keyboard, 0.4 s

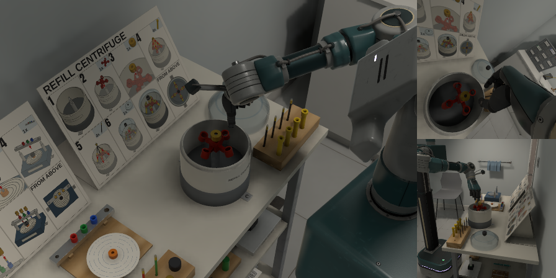R 62 965 959, 0 100 -1, 0 1 100, 16, tips 14 24 124, 15 67 125, 6 44 67, -10 41 60, -22 40 54. Base. Camera 1169, 1 74 68, 100 -1 0

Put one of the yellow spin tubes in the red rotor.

> d46 f11 w28 q16 x1 index 0 1 0 middle 0 -1 4 ring 1 -2 3 little 1 -2 2
